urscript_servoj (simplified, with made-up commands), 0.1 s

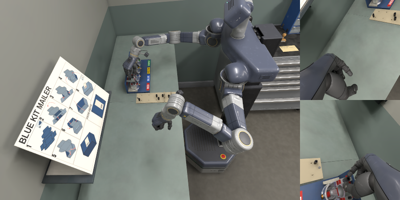R joints 29 77 -66 62 79 -68 -20, 645 -117 157, 1 1 -100, 68 73 2, 6, tips 15 32 124, 16 63 125, 7 44 74, -10 41 66, -22 40 59. L joints 78 87 -63 97 92 -96 -7, 418 372 242, -24 11 -96, -88 40 26, 12, tips 15 -27 124, 15 -65 125, 7 -43 74, -10 -40 66, -22 -39 60. Torso joints 591. Base. Camera 410 880 1074, 8 -64 -77, -100 -2 -9
right: servoj([0.4984, 1.3365, -1.1539, 1.0865, 1.3743, -1.1827, -0.3500])
right: rq_move(239)
right: set_thumb([0.015, 0.032, 0.124])
right: set_index([0.016, 0.063, 0.125])
right: set_middle([0.007, 0.044, 0.074])
right: set_ring([-0.010, 0.041, 0.066])
right: set_little([-0.022, 0.040, 0.059])
left: servoj([1.3679, 1.5120, -1.0957, 1.6843, 1.6122, -1.6700, -0.1146])
left: rq_move(223)
left: set_thumb([0.015, -0.027, 0.124])
left: set_index([0.015, -0.065, 0.125])
left: set_middle([0.007, -0.043, 0.074])
left: set_ring([-0.010, -0.040, 0.066])
left: set_little([-0.022, -0.039, 0.060])
set_torso([0.591])
set_base([0.000, 0.000, 0.0000])

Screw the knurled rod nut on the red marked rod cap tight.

right: servoj([0.4966, 1.3365, -1.1538, 1.0825, 1.3747, -1.1822, -0.3519])
right: rq_move(240)
right: set_thumb([0.005, 0.033, 0.124])
right: set_index([0.025, 0.062, 0.125])
right: set_middle([0.007, 0.043, 0.074])
right: set_ring([-0.010, 0.041, 0.065])
right: set_little([-0.021, 0.040, 0.059])
left: servoj([1.3655, 1.5121, -1.0969, 1.6818, 1.6112, -1.6693, -0.1148])
left: rq_move(224)
left: set_index([0.015, -0.066, 0.125])
left: set_middle([0.006, -0.043, 0.074])
left: set_little([-0.021, -0.039, 0.060])
set_base([0.000, 0.000, 0.0001])
